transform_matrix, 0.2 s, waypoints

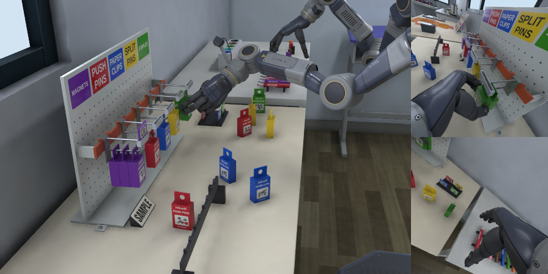R 462 -324 982, 0 0 -100, 100 0 0, 96, tips 15 -12 123, 21 106 124, 4 106 125, -13 107 122, -28 104 102. L 732 89 926, 79 0 -62, -1 -100 0, 39, tips 15 -18 125, 23 -72 125, 7 -72 125, -10 -42 57, -22 -42 52. Base. Camera 385 1330 1388, 21 -89 -40, -98 -22 -3
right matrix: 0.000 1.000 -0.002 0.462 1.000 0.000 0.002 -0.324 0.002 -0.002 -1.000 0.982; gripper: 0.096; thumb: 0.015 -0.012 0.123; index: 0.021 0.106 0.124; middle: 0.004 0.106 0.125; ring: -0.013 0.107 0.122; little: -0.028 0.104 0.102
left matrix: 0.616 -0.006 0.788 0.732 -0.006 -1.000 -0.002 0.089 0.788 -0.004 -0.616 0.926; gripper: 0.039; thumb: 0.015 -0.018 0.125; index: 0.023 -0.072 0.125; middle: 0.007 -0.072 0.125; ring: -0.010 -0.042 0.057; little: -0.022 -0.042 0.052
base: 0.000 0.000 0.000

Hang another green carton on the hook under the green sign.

right matrix: 0.000 1.000 -0.001 0.461 1.000 0.000 0.001 -0.324 0.001 -0.001 -1.000 0.982
left matrix: 0.603 -0.005 0.798 0.740 -0.003 -1.000 -0.004 0.088 0.798 0.001 -0.603 0.923; gripper: 0.025; thumb: 0.016 -0.026 0.124; index: 0.023 -0.067 0.124; middle: 0.006 -0.068 0.124; ring: -0.010 -0.041 0.058; little: -0.021 -0.041 0.053
